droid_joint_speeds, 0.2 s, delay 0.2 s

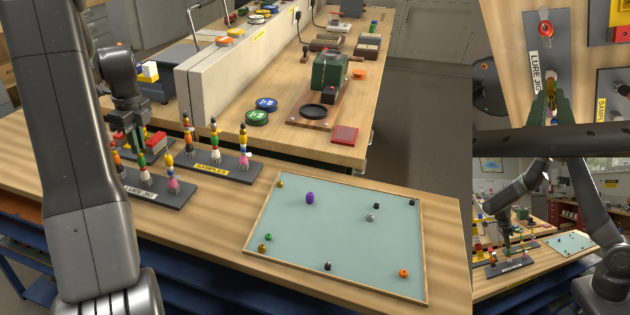R joints -56 40 79 0 61 -48, 412 404 141, 0 0 -100, 97 24 0, 13. Torso joints 462. Base. Camera -19 -256 624, 64 50 -58, 60 -80 -3

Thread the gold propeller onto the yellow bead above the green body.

[0.00, 0.00, 0.00, 0.00, 0.00, 0.00, 0.75, 0.000, 0.000, 0.000, 0.00]
